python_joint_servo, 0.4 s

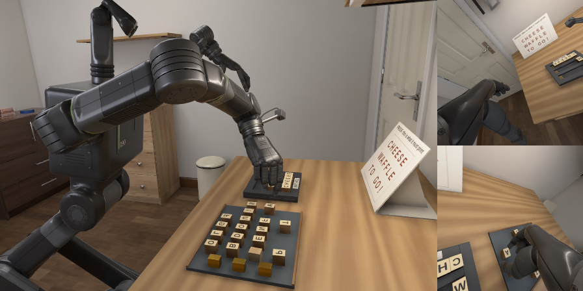R joints 121 14 -119 96 -95 93 -42, 525 -108 71, 1 1 -100, 49 -87 0, 18, tips 15 24 124, 15 70 126, 6 43 74, -10 40 66, -21 39 60. L joints 124 77 -70 123 92 -98 47, 390 320 282, 0 0 -100, -100 0 0, 96, tips 15 12 123, 21 -106 124, 4 -106 125, -13 -107 122, -28 -104 102. Torso joints 192. Base. Camera 508 -850 406, -14 95 -28, 99 14 -5
right.servo_j([2.120, 0.251, -2.072, 1.680, -1.661, 1.619, -0.741])
right.gripper.move(0.018)
right.move_thumb(0.015, 0.024, 0.124)
right.move_index(0.015, 0.070, 0.126)
right.move_middle(0.006, 0.043, 0.074)
right.move_ring(-0.010, 0.040, 0.066)
right.move_little(-0.021, 0.039, 0.060)
left.servo_j([2.162, 1.336, -1.230, 2.155, 1.610, -1.715, 0.813])
left.gripper.move(0.096)
left.move_thumb(0.015, 0.012, 0.123)
left.move_index(0.021, -0.106, 0.124)
left.move_middle(0.004, -0.106, 0.125)
left.move_ring(-0.013, -0.107, 0.122)
left.move_little(-0.028, -0.104, 0.102)
torso.move(0.192)
base.move(0.000, 0.000, 0.000)

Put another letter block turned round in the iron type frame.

right.servo_j([2.005, 0.151, -2.067, 1.260, -1.279, 1.880, -0.210])
right.move_thumb(0.015, 0.024, 0.125)
right.move_index(0.015, 0.069, 0.126)
right.move_middle(0.006, 0.044, 0.073)
right.move_little(-0.021, 0.039, 0.059)
left.servo_j([2.161, 1.337, -1.231, 2.157, 1.610, -1.714, 0.815])
